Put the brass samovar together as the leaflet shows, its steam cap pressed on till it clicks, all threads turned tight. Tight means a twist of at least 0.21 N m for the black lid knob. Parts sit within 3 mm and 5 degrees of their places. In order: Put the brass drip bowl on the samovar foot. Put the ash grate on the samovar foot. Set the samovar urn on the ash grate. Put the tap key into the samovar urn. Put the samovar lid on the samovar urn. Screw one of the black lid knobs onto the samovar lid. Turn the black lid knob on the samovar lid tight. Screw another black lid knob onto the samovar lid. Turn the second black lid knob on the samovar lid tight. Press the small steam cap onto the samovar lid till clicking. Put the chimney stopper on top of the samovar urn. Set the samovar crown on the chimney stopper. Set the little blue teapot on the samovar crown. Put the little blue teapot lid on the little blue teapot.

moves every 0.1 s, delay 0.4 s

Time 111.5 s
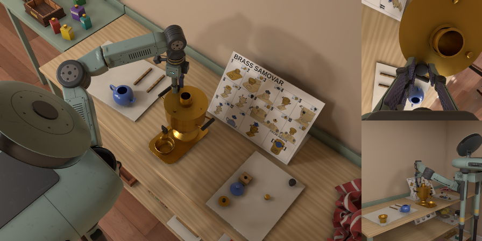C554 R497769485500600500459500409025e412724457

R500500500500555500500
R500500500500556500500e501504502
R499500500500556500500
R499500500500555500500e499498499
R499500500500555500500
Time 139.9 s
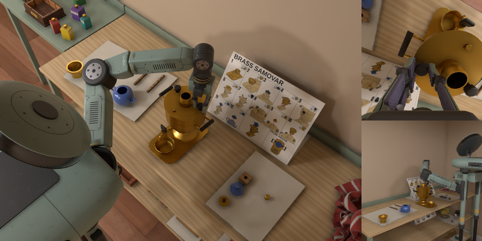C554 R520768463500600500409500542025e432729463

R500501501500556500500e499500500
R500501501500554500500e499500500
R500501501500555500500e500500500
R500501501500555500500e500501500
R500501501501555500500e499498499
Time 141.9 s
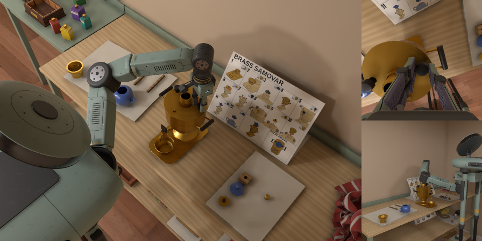C554 R520769463500600500540500408025e434736465

hold
hold
hold
hold
R500500500500487500500
R500500500500466500500
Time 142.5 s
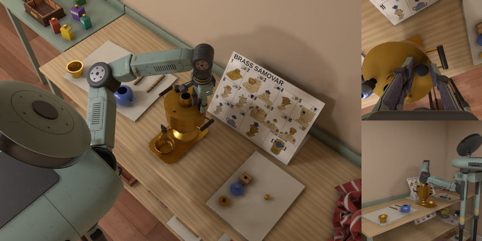C554 R520769463500600500539500408035e434736465

R500500500500451500500
R500500500500446500500e494481493
R500500500500445500500
R500500500500444500500
R500500501500443499500
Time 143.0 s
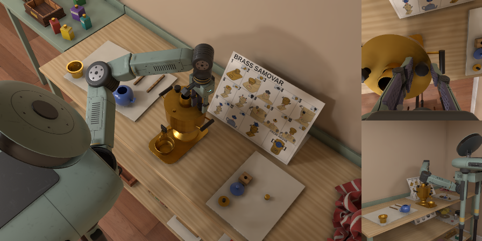C554 R520769463500600500574500433035e433732464

R500499501500444499500e497493497
R500499500499446500500e499497499
R500500500499445500500e501502501
R500501500500443500500e499499499
R500500500500444500500e500502501
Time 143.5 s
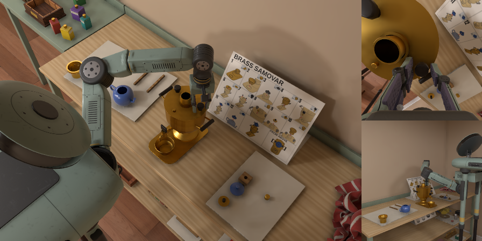C554 R520769463500600501598500519035e431724461

R500500500500445500500e499499499
R500500500500444500500e500502501
R499500500500444500500e499498499
R500500500500445500500e500501501
R500500500500445500500e500499499
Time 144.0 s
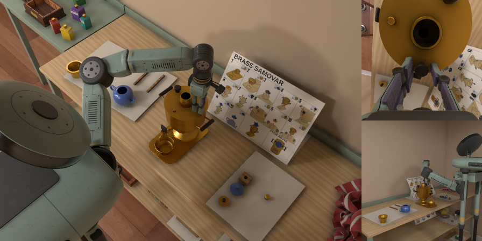C554 R520769463500600500526500597035e431724461

R500500500500444500500e500502501
R500500500500443500500e499498499
R500500500499444500500e500501501
R500500500500444500500e499498499
R500500500500445500500e500501500
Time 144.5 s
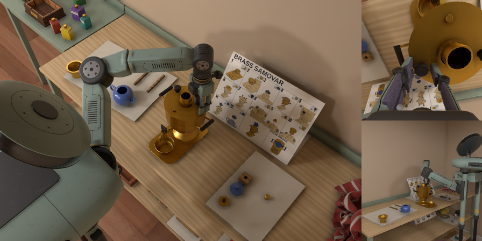C554 R520769463500600500438500579035e431724461

R500500499500445500500e500503501
R500500500500445500500e500504502
R500500500500444500500
R500500500500445500500e500498499
R500500500500457500500
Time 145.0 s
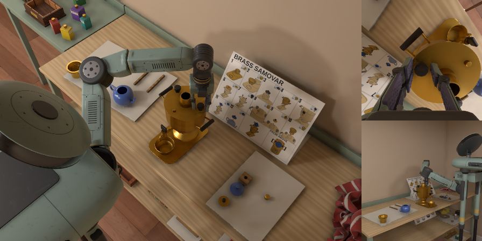C554 R520769463500600500402500478035e431724461

R500500500499478500500e500502501
R500500500
hold
R500500500500501500465
hold
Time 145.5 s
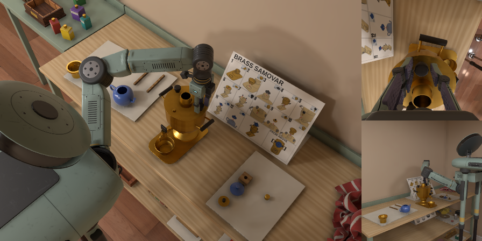C554 R520769463500600500449500414035e431723460

R500500500
hold
hold
hold
hold
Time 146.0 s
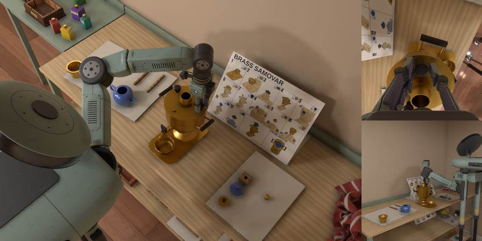C554 R520769463500600500449500414027e431724461

hold
R500500500500511500500
R500500500500532500500
R500500500500547500500
R500500500501552500500
